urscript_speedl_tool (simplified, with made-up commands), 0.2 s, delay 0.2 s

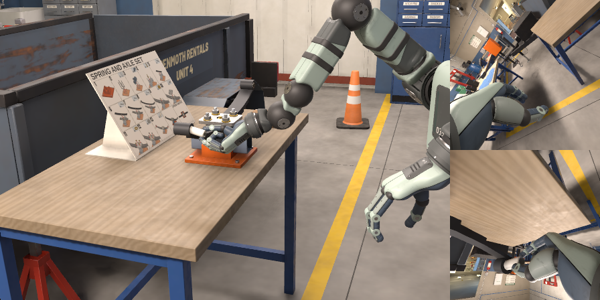R -64 428 1311, -89 -17 42, -37 81 -46, 6, tips 13 26 104, 13 53 105, 6 37 56, -8 35 49. L 248 390 717, 0 100 1, 100 0 -9, 40, tips 37 -22 103, 17 -75 105, 6 -75 107, -11 -74 102. Base. Camera 1388, -1 34 94, 100 3 0

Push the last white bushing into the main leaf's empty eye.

right: speedl(in_tool([0.002, 0.009, 0.005, 0.00, 0.00, 0.00]), a=5)
right: rq_move(255)
right: set_thumb([0.000, 0.000, 0.000])
right: set_index([0.000, 0.000, 0.000])
right: set_middle([0.000, 0.000, 0.000])
right: set_ring([0.000, 0.000, 0.000])
left: speedl(in_tool([0.000, 0.000, 0.000, 0.00, 0.00, 0.00]), a=5)
left: rq_move(129)
left: set_thumb([0.000, 0.000, 0.000])
left: set_index([0.000, 0.000, 0.000])
left: set_middle([0.000, 0.000, 0.000])
left: set_ring([0.000, 0.000, 0.000])
set_base([0.000, 0.000, 0.00])
